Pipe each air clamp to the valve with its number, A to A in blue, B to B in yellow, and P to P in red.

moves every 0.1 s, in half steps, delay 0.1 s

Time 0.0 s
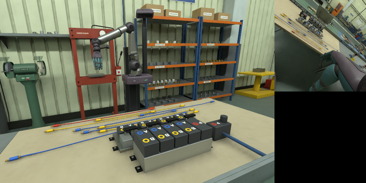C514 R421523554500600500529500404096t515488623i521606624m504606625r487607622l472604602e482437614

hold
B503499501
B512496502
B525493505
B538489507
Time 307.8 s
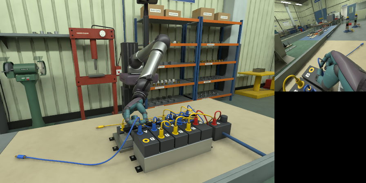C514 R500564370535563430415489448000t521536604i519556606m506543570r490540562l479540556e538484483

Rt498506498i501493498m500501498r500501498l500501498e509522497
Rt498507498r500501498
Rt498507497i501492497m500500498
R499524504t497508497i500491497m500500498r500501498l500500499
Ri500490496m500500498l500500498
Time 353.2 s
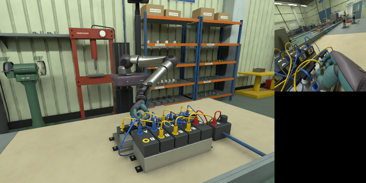C514 R506578412542560432420489441000t521537604i519556606m507544566r490540558l479541553e560513520

R495492503t497492503i498510502m499500506r500500505l500499504
R496490501t496492503i498509502m500500505e500496500
R496482501t499497501i500503501r500500502l500500502e500490502
R492470511m500500502r500500502e501476506
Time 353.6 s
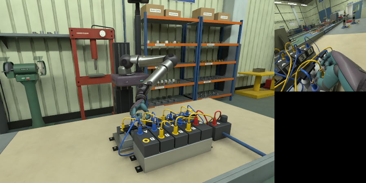C514 R506577412542561432420489441012t517528607i517566608m506544573r490540563l478540557e560511520

R489450521500500498500i500498500r500500502l500500502e501448508
R494430540504504499500r500500502e500410526
R508422556509508495500e497378548
R527438565519514493500t500501500r500500501l501500501e486354563
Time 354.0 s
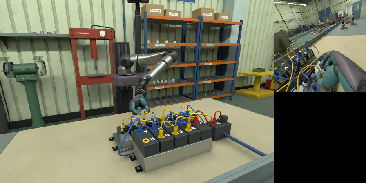C514 R505567417541561432419491442011t517529607i517565608m506544574r490540565l478540559e560499524

R541458563528522490500
R550480556534526489500
R555492551536530487500
R558500547536530487500
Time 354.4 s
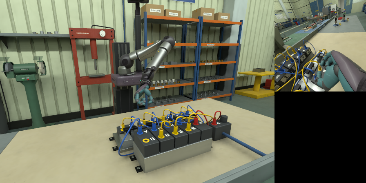C514 R513563427536570438411505454010t517529607i517565608m506544574r490540566l479540559e554474533

R558504547536530487500
R560508545536528487500
R558508545536528487500
R558508545536528487500
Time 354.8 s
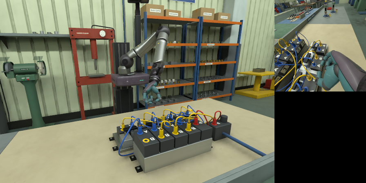C514 R523564435532579448406519472010t517529607i517565608m506544574r490540566l479540559e544458534

R558508545536528487500
R558508545536530487500
R558508545536530487500e469476467
R558508543536530487500
